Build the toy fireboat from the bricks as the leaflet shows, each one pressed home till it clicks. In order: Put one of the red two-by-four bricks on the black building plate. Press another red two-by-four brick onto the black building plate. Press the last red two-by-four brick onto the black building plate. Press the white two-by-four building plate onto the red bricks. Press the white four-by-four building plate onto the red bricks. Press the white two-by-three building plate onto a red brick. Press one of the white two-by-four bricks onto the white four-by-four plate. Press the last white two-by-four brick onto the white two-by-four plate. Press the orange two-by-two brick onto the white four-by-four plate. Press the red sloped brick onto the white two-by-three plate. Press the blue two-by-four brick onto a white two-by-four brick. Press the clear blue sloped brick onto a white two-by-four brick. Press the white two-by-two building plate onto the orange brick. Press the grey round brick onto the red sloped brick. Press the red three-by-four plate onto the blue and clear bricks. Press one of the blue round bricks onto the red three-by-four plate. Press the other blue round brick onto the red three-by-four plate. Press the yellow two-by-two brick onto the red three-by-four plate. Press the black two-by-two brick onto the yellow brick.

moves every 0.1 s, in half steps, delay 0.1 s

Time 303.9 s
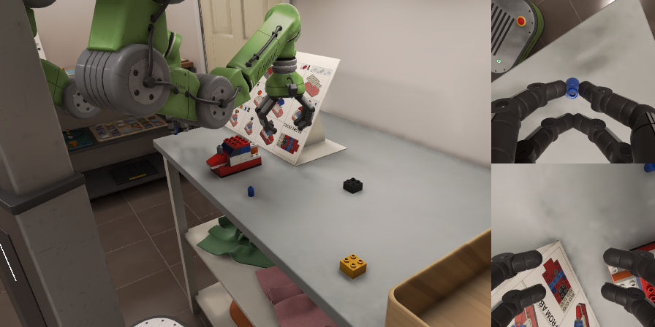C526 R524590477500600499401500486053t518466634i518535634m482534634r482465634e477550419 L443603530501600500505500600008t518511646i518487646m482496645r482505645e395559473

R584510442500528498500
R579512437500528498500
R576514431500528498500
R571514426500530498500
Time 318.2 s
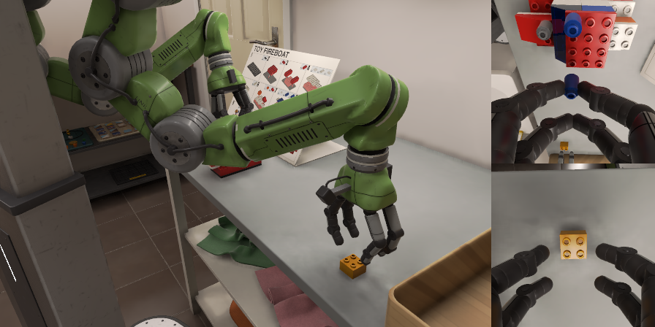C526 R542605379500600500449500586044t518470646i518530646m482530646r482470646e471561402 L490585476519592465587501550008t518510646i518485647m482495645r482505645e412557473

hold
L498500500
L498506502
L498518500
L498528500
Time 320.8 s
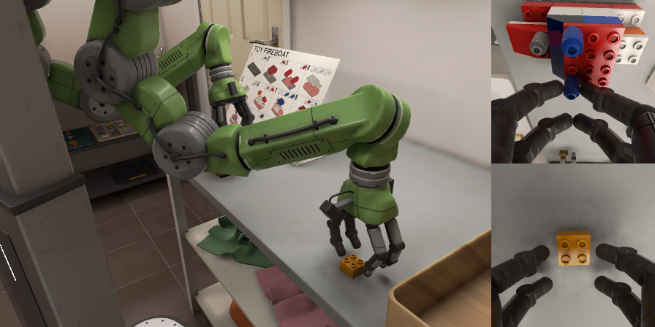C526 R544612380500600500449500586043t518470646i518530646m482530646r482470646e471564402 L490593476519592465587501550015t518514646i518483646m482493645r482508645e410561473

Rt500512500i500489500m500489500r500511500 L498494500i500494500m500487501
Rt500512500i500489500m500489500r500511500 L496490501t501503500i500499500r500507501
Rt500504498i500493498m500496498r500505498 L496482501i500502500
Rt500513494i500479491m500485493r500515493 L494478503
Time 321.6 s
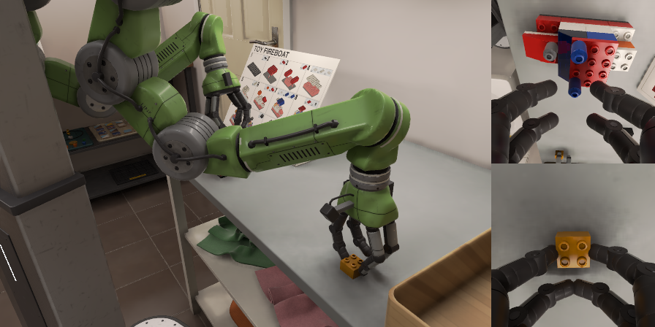C526 R544614380500600500449500586025t518480646i518521646m482505640r482495641e471565402 L485587482519594470583501556030t519523646i518477646m482478646r482522646e408558473

R496490499 L427500576517472516500
R498482500 L427502578517472518500
R498470500 L431508576517472516500
R500460500 L433516573515472516500
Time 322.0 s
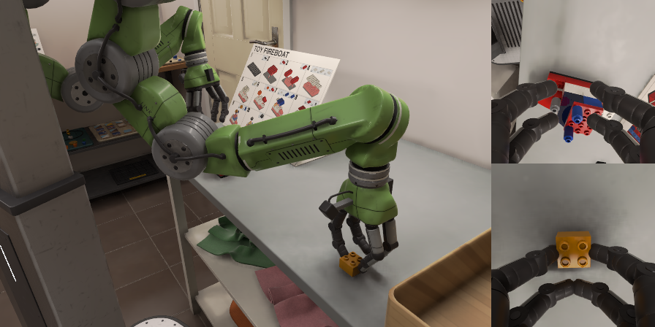C526 R543612380500600500449500586025t518481646i518522646m482505641r482495641e471564402 L470587499514598485569501572030t519523646i518477646m482478646r482523646e400553472

R498462500 L441536564513474518500
R498470500 L454552552513476516500
R498484498 L469550535510482513500
R500494498 L481538519507488509500
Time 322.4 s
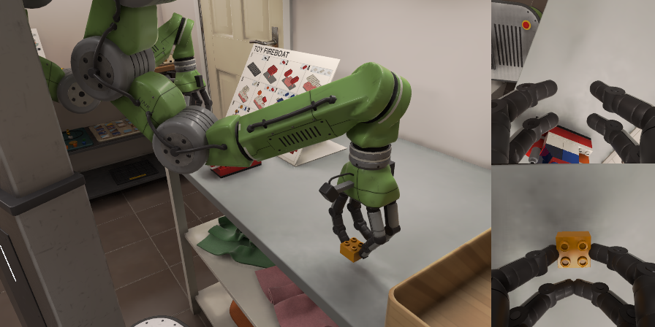C526 R543604380500600500449500586025t518481646i518522646m482505641r482495641e472561402 L458594514504600497553501585030t519523646i518477646m482478646r482523646e397555471

L491520507505492505500
L496506501
hold
hold
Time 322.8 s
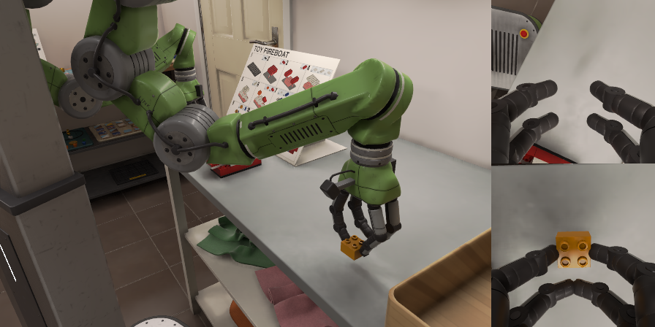C526 R544603380500600500449500586025t518481646i518522646m482505641r482495641e473561401 L455600517500600500548500588030t519523646i518477646m482478646r482523646e397557471

R515498520
R533498543
R543496566
R546494584500500500500
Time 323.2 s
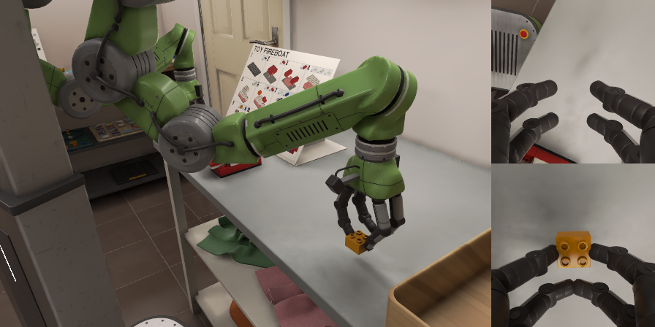C526 R547603385500600500449500586025t518481646i518522646m482505641r482495641e475561401 L455600517500600500548500588030t519523646i518477646m482478646r482523646e396557471

R537492593
R528488599
R518486600
R510484602
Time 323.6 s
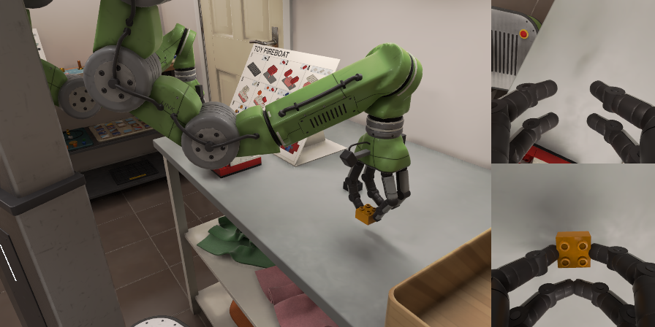C526 R556602405499600499449500586025t518481646i518522646m482505641r482495641e483561404 L456600517500600500548500588030t519523646i518477646m482478646r482523646e396557471

R500482601
R492480603
R483478600
R477478599
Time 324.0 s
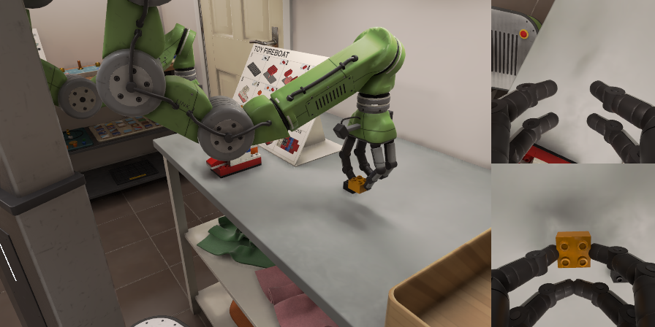C526 R557598427500600499449501586025t518481646i518522646m482505641r482495641e487560409 L455600517500600500548500588030t519523646i518477646m482478646r482523646e396557471

R469478596502500502500
R460476593
R454474590
R447476587
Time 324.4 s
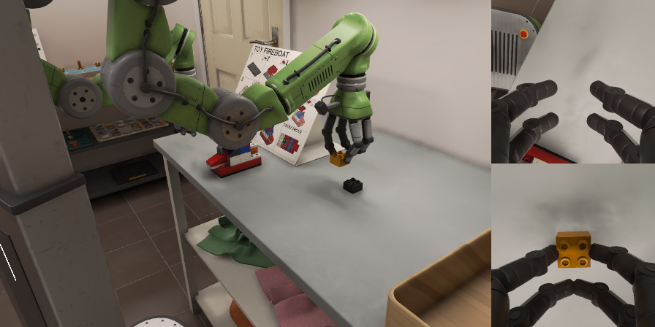C526 R551594449499600499449500586025t518481646i518522646m482505641r482495641e488557415 L455600517500600500548500588030t519523646i518477646m482478646r482523646e396557471

R440476582
R435478575
R426480570
R422480567
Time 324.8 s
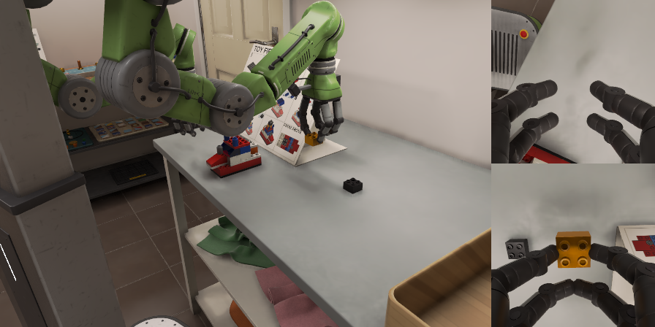C526 R539589468500600499449501586025t518481646i518522646m482505641r482495641e485554421 L455600517500600500548500588030t519523646i518477646m482478646r482523646e396557471

R416482560502500502500
R413484554
R408490545
R405494537
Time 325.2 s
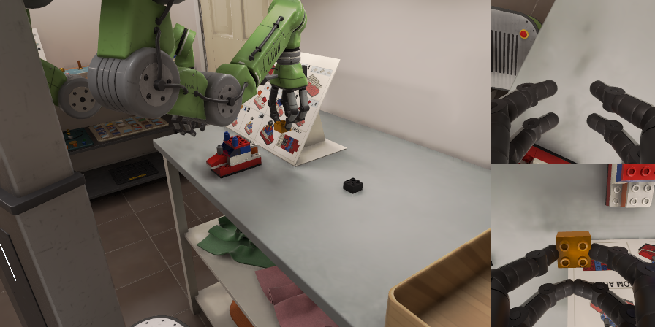C526 R521585482500600500449500586025t518481646i518522646m482505641r482495641e480550423 L455600517500600500548500588030t519523646i518477646m482478646r482523646e396557471

R407500529
R414506522
R433508513
R454506505
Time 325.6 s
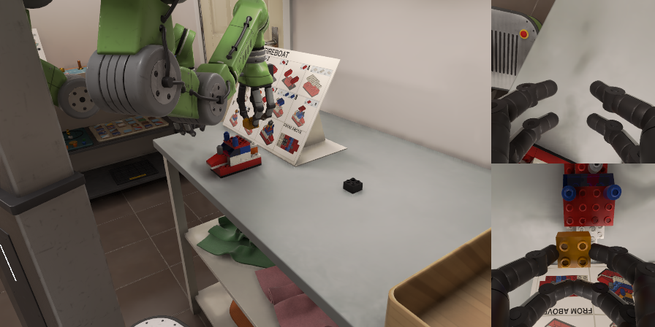C526 R501585489500600500449500586025t518481646i518522646m482505641r482495641e474550423 L455600517500600500548500588030t519523646i518477646m482478646r482523646e396557471

R476504500
hold
hold
hold
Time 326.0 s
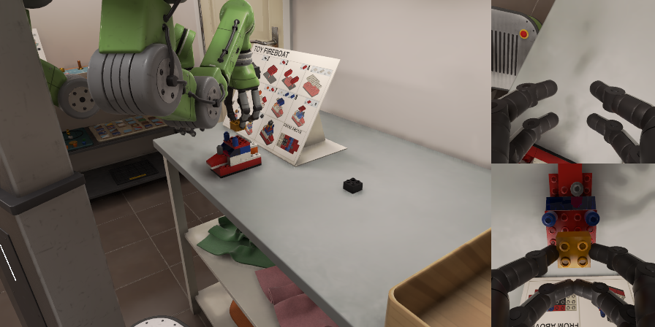C526 R495586490499600500449500586025t518481646i518522646m482505641r482495641e472552422 L455600517500600500548500588030t519523646i518477646m482478646r482523646e396557471

hold
hold
hold
R500500498
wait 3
R502502498
R501508496502502498500
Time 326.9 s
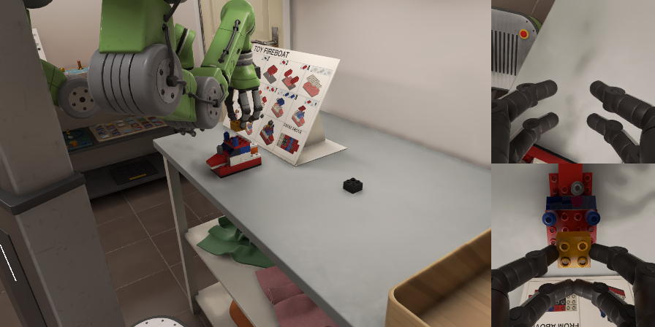C526 R495586490499600500449499586025t518481646i518522646m482505641r482495641e472552422 L455600517500600500548500588030t519523646i518477646m482478646r482523646e396557471

R499520494e497512492
R497528496e496508490
R497524496e497506492
R495514497e497504494
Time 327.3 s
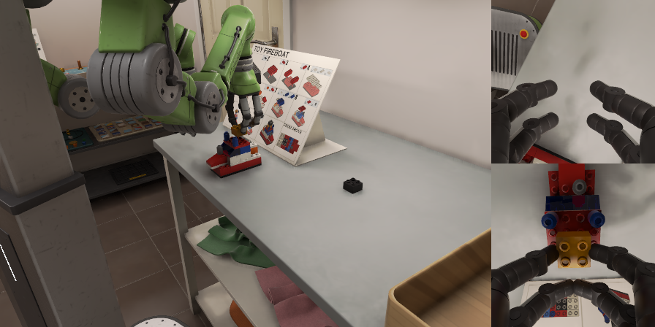C526 R495590490500600501450499587025t518481646i518522646m482505641r482495641e471554421 L455600517500600500548500588030t519523646i518477646m482478646r482523646e396557471

R495508497e497500496
Re500500498
R498502498
R498502498e500498500
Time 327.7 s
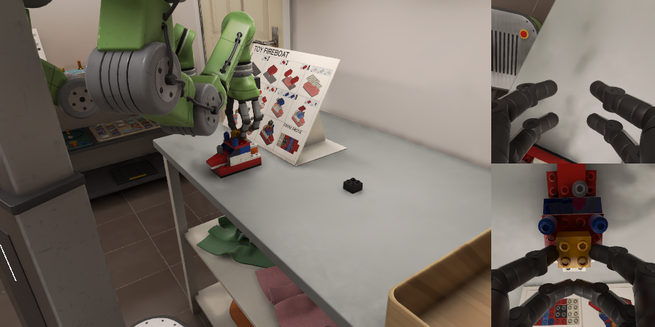C526 R495593489500600501450499587025t518481646i518522646m482505641r482495641e471554419 L455600517500600500548500588030t519523646i518477646m482478646r482523646e396557471

R500504498e500496500
R500504498e500500500
Re500502500
hold
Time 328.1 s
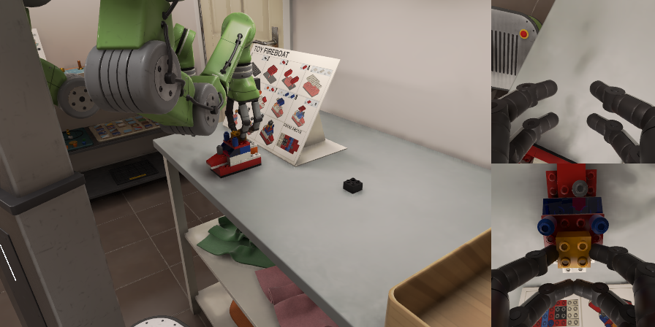C526 R495594489500600501450499587025t518481646i518522646m482505641r482495641e471554419 L455600517500600500548500588030t519523646i518477646m482478646r482523646e396557471

hold
R500508498
R499512496
R499516496
R497518496
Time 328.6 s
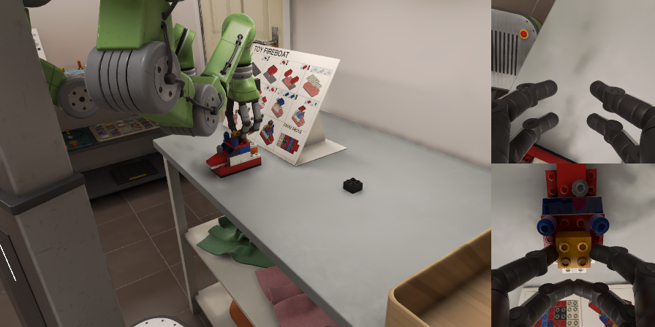C526 R495594489500600501450499587025t518481646i518522646m482505641r482495641e471554419 L455600517500600500548500588030t519523646i518477646m482478646r482523646e396557471

R497520494
R499524494
hold
hold
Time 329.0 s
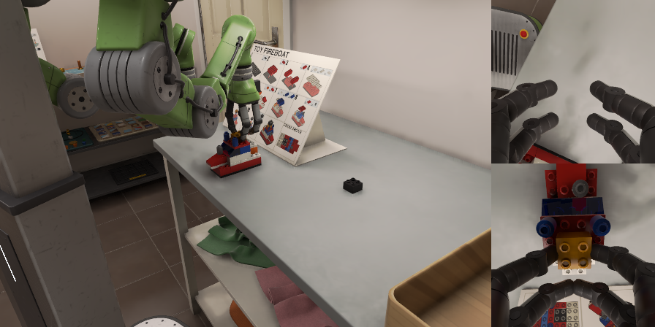C526 R495595489500600502450498587025t518481646i518522646m482505641r482495641e471555419 L455600516500600500548500588030t519523646i518477646m482478646r482523646e396557471

R497518496t500520492i500471488m500486493r500514493
R497512496t500507498i500489497m500495498r500505498
R497506496t500499500i500500501m500501500r500499500
R498502498t500499500i500501500
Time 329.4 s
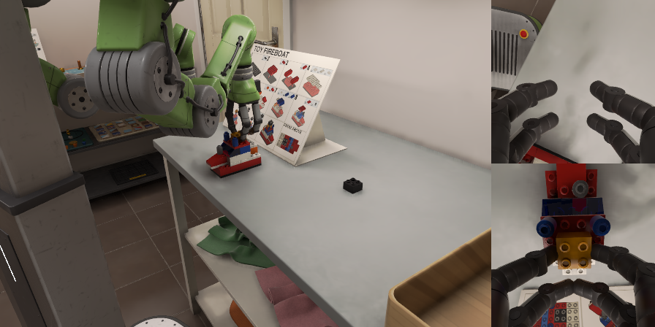C526 R495595489499600501450499587026t518480646i518523646m482506642r482494642e471555419 L455600517500600500548500588030t519523646i518477646m482478646r482523646e396557471

R498500498t500499500i500501500m500501500r500499500
R500498498t500499500i500502500m500502500r500498500
R500496498t500495500i500505500m500508501r500492501
R500494498t500488500i500511500m500518503r500482503
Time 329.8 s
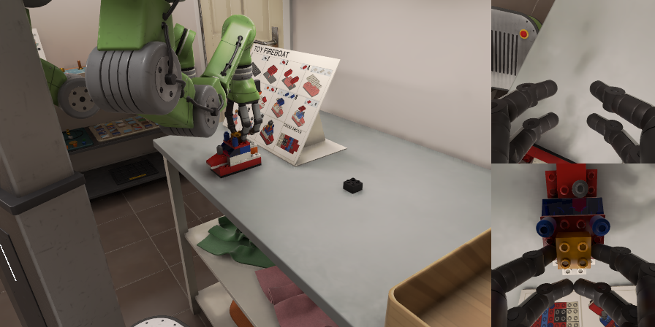C526 R495595489500600501450499587031t518478646i518525647m482508642r482492642e471555419 L455600517500600500548500588030t519523646i518477646m482478646r482523646e396557471

R498494498t500491500i500508500m500519504r500481504
R498490498t500496500i500503500m500515503r500485503
R500474498i500499500m500509502r500491502
R505462495t500502500i500497500m500504501r500496501
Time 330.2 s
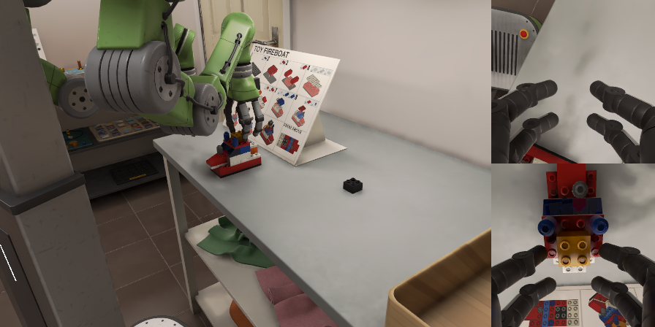C526 R494593489500600501450499587048t518468647i518532647m482527646r482473646e471554419 L455600517500600500548500588030t519523646i518477646m482478646r482523646e396557471

R529468479
R557482463
R577492451e509478480 Le500502500
R587498446
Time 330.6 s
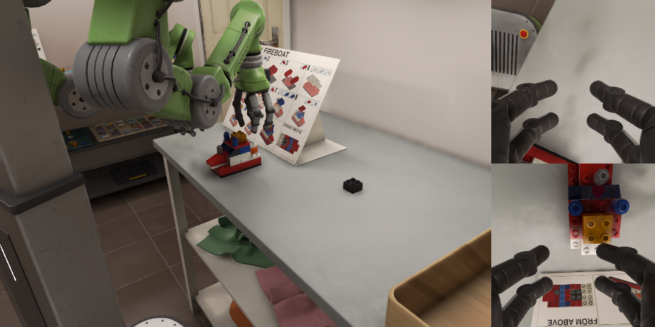C526 R503587484500600501450499587044t518470647i518530647m482530646r482470647e472550418 L455600517500600500548500588030t519523646i518477646m482478646r482523646e396557471

R588500443
R588502441
R588504443
R588508443498498498500
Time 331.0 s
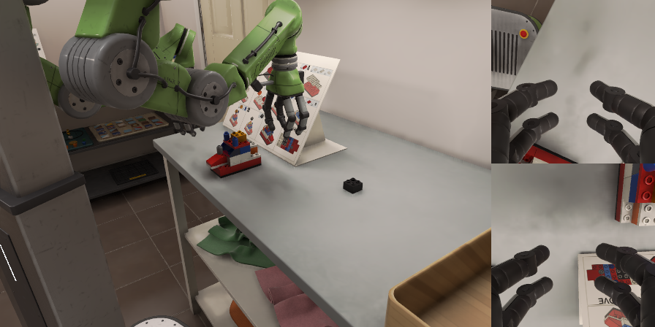C526 R523587471499600501450498587044t518470647i518530647m482530646r482470647e475547415 L455600517500600500548500588030t519523646i518477646m482478646r482523646e396557471

R588516443
R587524446
R583534448
R579542449
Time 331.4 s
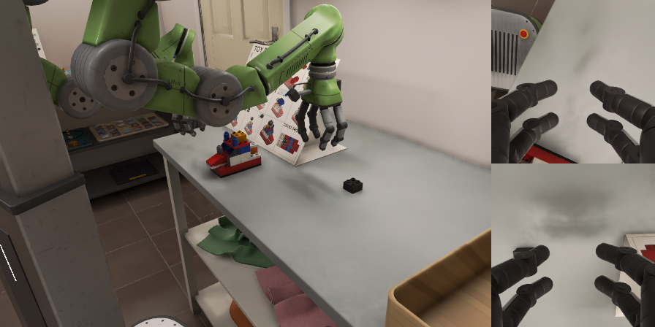C526 R542592459499600500449499586044t518470647i518530647m482530646r482470647e481547415 L455600517500600500548500588030t519523646i518477646m482478646r482523646e396557471

R572548454e533514501
R563550462e530514499
R544542473e522512499
R529530481
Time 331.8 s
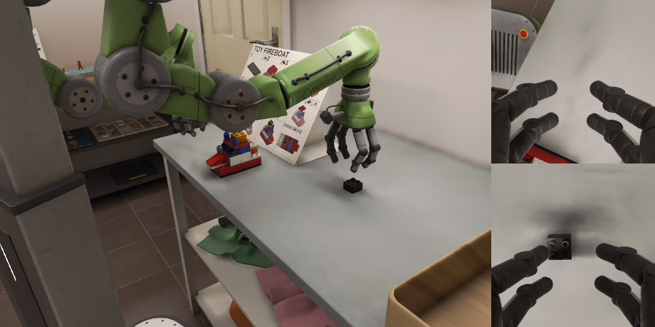C526 R557602450498600500449499586044t518470647i518530647m482530646r482470647e489550415 L455600517500600500548500588030t519523646i518477646m482478646r482523646e396558471

R513514490
hold
hold
hold
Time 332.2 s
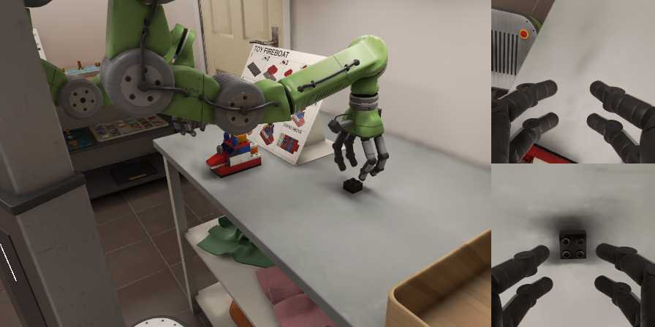C526 R560605448499600500449499586044t518470647i518530647m482530646r482470647e491551415 L455600517500600500548500588030t519523646i518477646m482478646r482523646e396558471

hold
hold
R504510501e505516503
R509520505e509520505
R505524503e505512503
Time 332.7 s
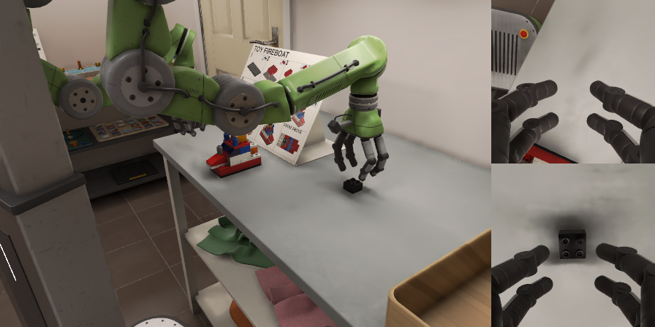C526 R560606448499600500449500586044t518470647i518530647m482530646r482470647e491553415 L455600517500600500548500588030t519523646i518477646m482478646r482523646e397558471

R500522500500500498500
R498520498
R498514500t500503500i500497500m500498500r500503500
R498510500t500508500i500491500m500492500r500508500
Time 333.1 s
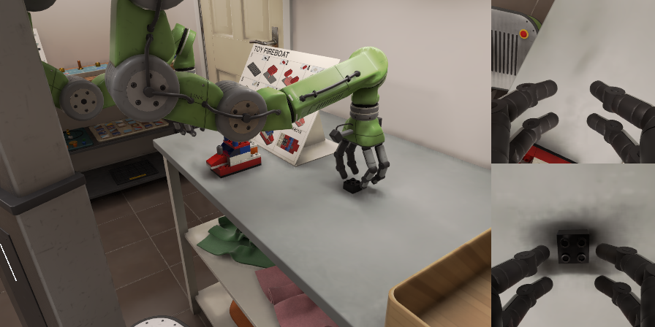C526 R561612449500600500449500586044t518470647i518530647m482530646r482470647e491555416 L455600517500600500548500588030t519523646i518477646m482478646r482523646e397559471

R498506498t500512500i500488500m500488500r500512500
Rt500512500i500488500m500488500r500512500
Rt500509500i500494500m500488500r500512500
R498500500t500505498i500491497m500495498r500505498
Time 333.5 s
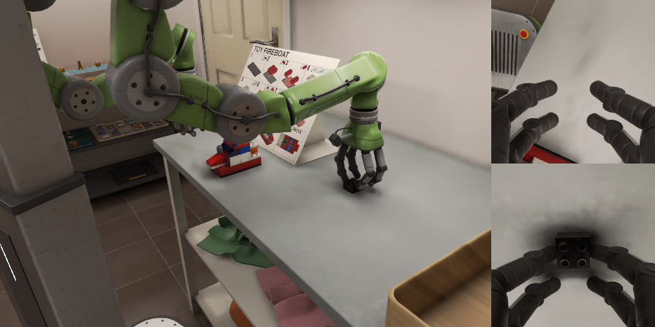C526 R561613449500600500449500586028t518479647i518523648m482520647r482481647e491556416 L455600517500600500548500588030t519523646i518477646m482478646r482523646e397559471

Rt501514493i500477490m500485492r500515492
Rt501523488i500465482m500475485r500525485
Rt500525488i500463481m500476486r500524486
Rt500527488i500462481m500481490r500519490
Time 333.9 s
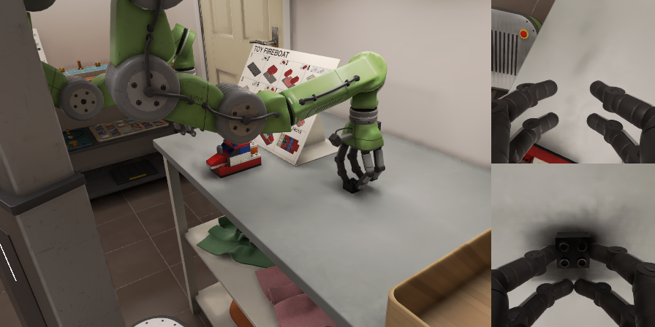C526 R561614449500600500449500586025t519480646i518521647m482506641r482495641e491556416 L455600517500600500548500588030t519523646i518477646m482478646r482523646e397559471

hold
R498490498
R498480498
R500468498
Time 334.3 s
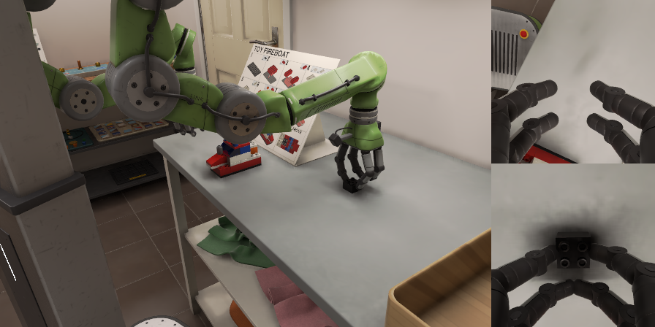C526 R561613449500600500449500586025t519480646i518521647m482505641r482495641e491556416 L455600517500600500548500588030t519523646i518477646m482478646r482523646e397559471

R500460500
R498464500
R496470499
R498482498
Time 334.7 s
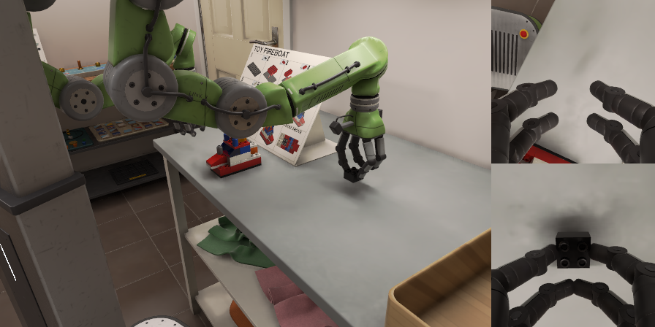C526 R561606449501600500449500586025t519480646i518521647m482505641r482495641e492553416 L455600517500600500548500588030t519523646i518477646m482478646r482523646e397559471

hold
hold
hold
R483480509
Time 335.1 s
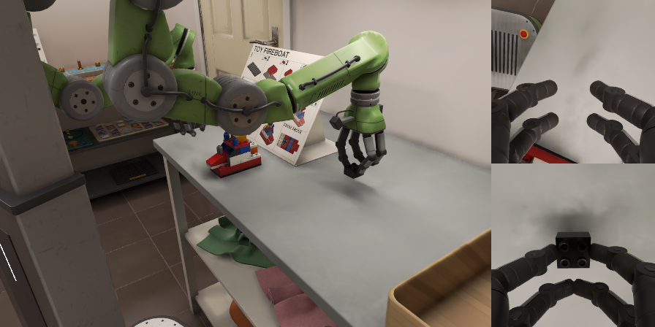C526 R561604449500600500449500586025t519480646i518521647m482505641r482495641e492552416 L455600517500600500548500588030t519523646i518477646m482478646r482523646e397559471

R466462518
R450452528
R435446537
R426450542
